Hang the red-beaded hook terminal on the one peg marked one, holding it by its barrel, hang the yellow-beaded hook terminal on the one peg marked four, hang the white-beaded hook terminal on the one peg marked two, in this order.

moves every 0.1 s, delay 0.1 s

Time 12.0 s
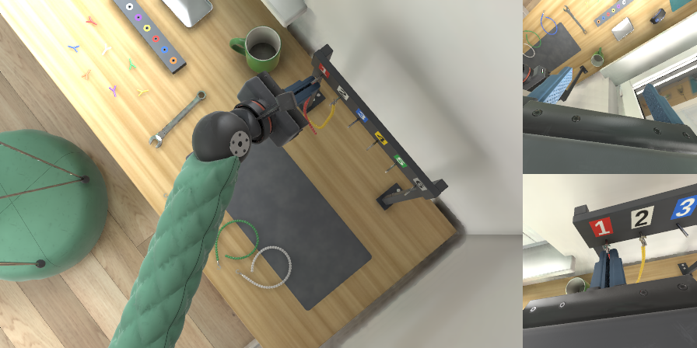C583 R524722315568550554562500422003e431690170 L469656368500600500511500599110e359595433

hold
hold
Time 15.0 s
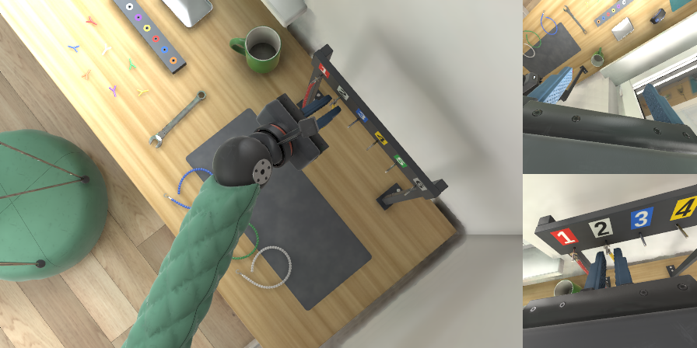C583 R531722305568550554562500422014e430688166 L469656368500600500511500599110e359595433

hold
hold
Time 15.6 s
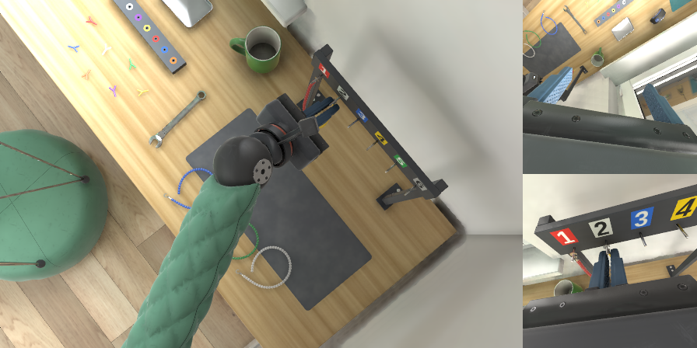C583 R531722305568550554562500422003e430688166 L469656368500600500511500599110e359595433

hold
hold
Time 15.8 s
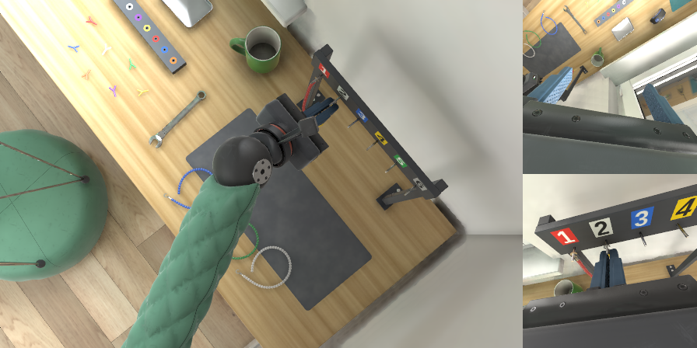C583 R531722305568550554562500422003e430688166 L469656368500600500511500599110e359595433

R499499499
R498499499500500500506
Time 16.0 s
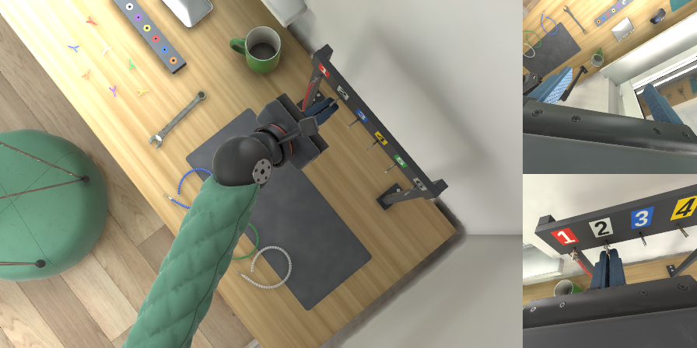C583 R531722305568550554562500422003e430688166 L469656368500600500511500599110e359595433

hold
hold
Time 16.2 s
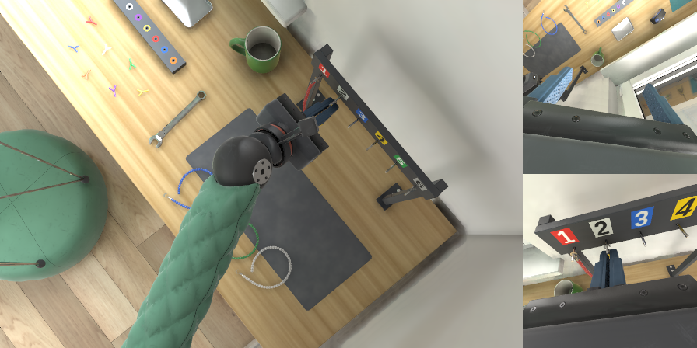C583 R531722305568550554562500422003e430688166 L469656368500600500511500599110e359595433

hold
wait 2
R498498499e502496505
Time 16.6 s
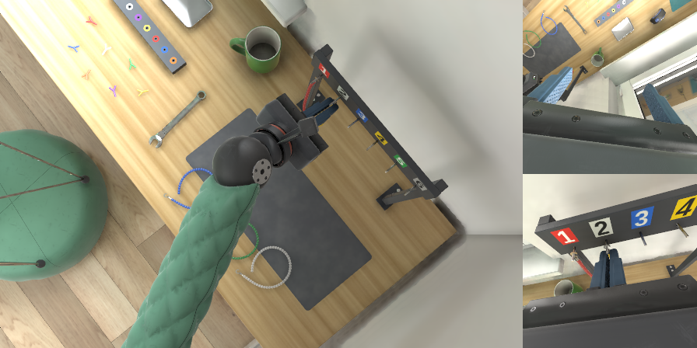C583 R531722305568550554562500422003e430688166 L469656368500600500511500599110e359595433

R497497498e501497503
R495497496
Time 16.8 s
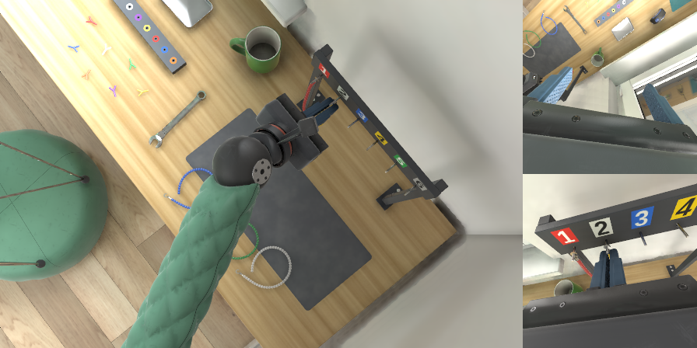C583 R531722305568550554562500422003e430687166 L469656368500600500511500599110e359595433

R494497495
R493497495
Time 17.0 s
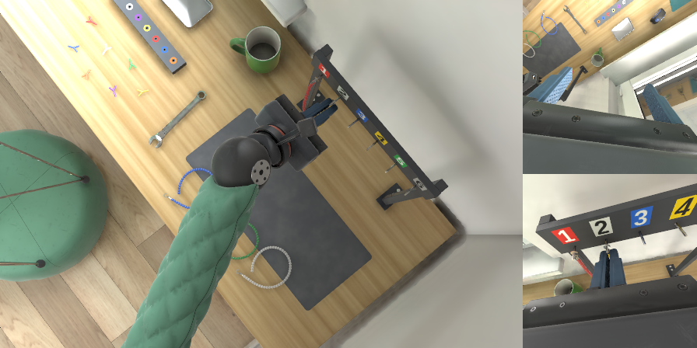C583 R531722305568550554562500422003e430687165 L469656368500600500511500599110e359595433

R492497494
R491497494
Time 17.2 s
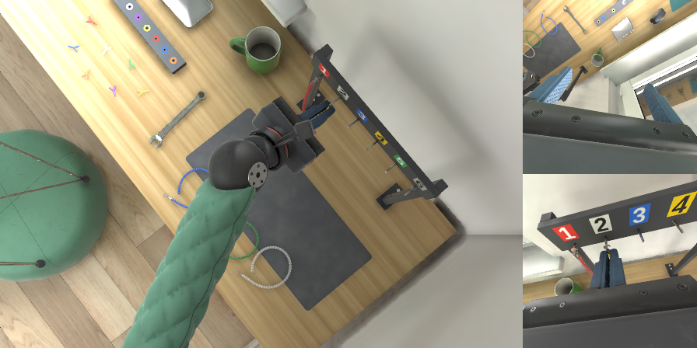C583 R529722304568550554562500422003e429687164 L469656368500600500511500599110e359595433

R491497494
R492497493
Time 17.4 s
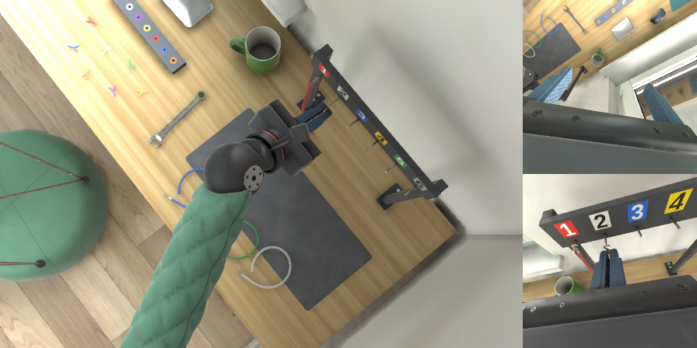C583 R528721302568550554562500422003e429687162 L469656368500600500511500599110e359595433

R496497489
R502498486e499496497
